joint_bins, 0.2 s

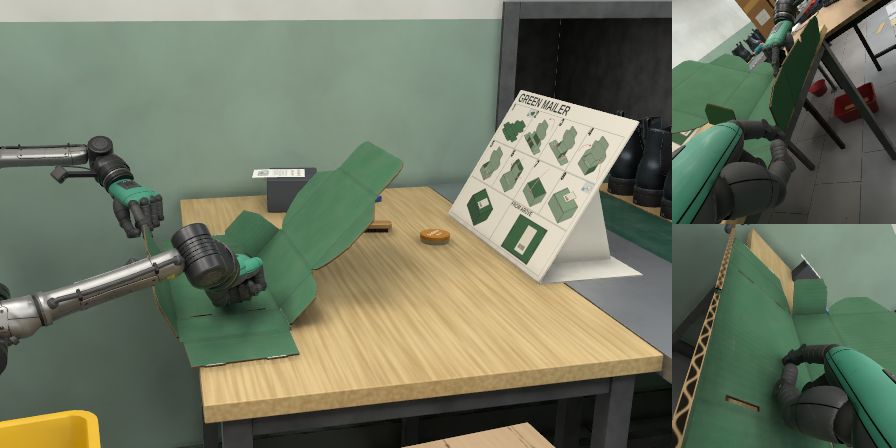R joints 7 21 -6 103 64 -63 -66, 478 -134 743, 27 22 -94, 38 87 31, 0, tips 33 78 95, 28 110 122, 6 40 64, -10 38 59, -22 38 55. L joints -10 41 7 106 95 -66 -76, 386 242 749, 13 -32 -94, -35 87 -35, 0, tips 33 -78 94, 28 -110 121, 5 -40 64, -10 -37 59, -22 -37 54. Torso joints 226. Base. Camera 231 -1189 1211, 34 89 -29, 93 -36 0

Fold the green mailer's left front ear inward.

128 128 128 128 128 128 128 0 128 128 128 128 128 128 128 128 128 128 128 128 128 128 128 130 124 118 138 115 138 140 0 128 128 128 128 128 128 128 128 128 128 128 128 128 128 128 128 128 128 128
